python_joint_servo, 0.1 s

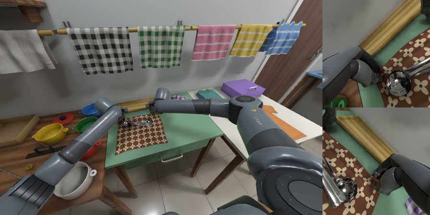R joints 66 54 -78 92 53 -51 57, 680 -140 797, -6 1 -100, 99 16 -5, 5, tips 17 37 123, 24 58 124, 6 59 124, -13 40 66. L joints 47 28 -44 84 29 -71 42, 687 77 796, -3 0 -100, -99 15 3, 3, tips 17 -38 123, 25 -58 124, 6 -57 124, -13 -40 66. Torso joints 555. Base. Head -17 40. Camera 130 -25 1320, 73 -23 -64, -30 -95 0
right.servo_j([1.160, 0.935, -1.366, 1.602, 0.933, -0.891, 0.996])
right.gripper.move(0.005)
right.move_thumb(0.017, 0.037, 0.123)
right.move_index(0.024, 0.058, 0.124)
right.move_middle(0.006, 0.059, 0.124)
right.move_ring(-0.013, 0.040, 0.066)
left.servo_j([0.813, 0.485, -0.775, 1.459, 0.511, -1.239, 0.733])
left.gripper.move(0.003)
left.move_thumb(0.017, -0.038, 0.123)
left.move_index(0.025, -0.058, 0.124)
left.move_middle(0.006, -0.057, 0.124)
left.move_ring(-0.013, -0.040, 0.066)
torso.move(0.555)
base.move(0.000, 0.000, 0.000)
head.move(-0.302, 0.699)

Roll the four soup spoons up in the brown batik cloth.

right.servo_j([1.157, 0.938, -1.368, 1.608, 0.933, -0.896, 0.998])
right.gripper.move(0.000)
right.move_thumb(0.018, 0.044, 0.121)
right.move_index(0.024, 0.054, 0.123)
right.move_middle(0.006, 0.056, 0.123)
right.move_ring(-0.013, 0.040, 0.065)
left.servo_j([0.807, 0.487, -0.778, 1.461, 0.511, -1.243, 0.732])
left.gripper.move(0.000)
left.move_thumb(0.019, -0.059, 0.114)
left.move_index(0.024, -0.048, 0.120)
left.move_middle(0.006, -0.047, 0.119)
left.move_ring(-0.013, -0.040, 0.063)
